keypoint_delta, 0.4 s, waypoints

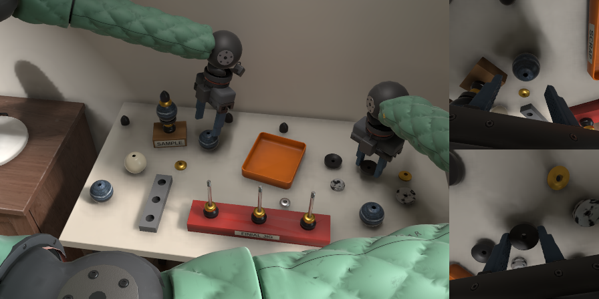R 336 875 791, 0 100 1, 67 0 -74, 43. L -63 827 908, -22 97 -15, 57 0 -82, 70. Base. Camera 913, -2 71 70, 100 2 0

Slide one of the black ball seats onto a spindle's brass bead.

R404406405505501493493501507 L500500500 B500500500
